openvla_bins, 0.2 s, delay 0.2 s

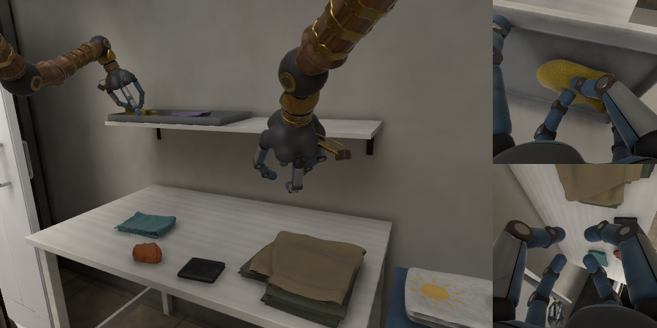R 95 19 769, 0 61 80, -99 11 -8, 46, tips 0 -33 179, 33 0 179, 0 33 179, -33 0 179. L -492 -244 1460, 36 83 43, -84 48 -24, 1, tips 0 3 176, 115 -1 177, -6 -18 177, -116 0 177. Base. Camera 545, -3 -97 -25

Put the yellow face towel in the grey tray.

128 128 128 128 128 128 60 128 128 128 128 128 128 128 128 128 128 128 128 128 128 128 128 127 129 0 128 128 128 128 128 128 128 128 128 128 128 128 128 128 128
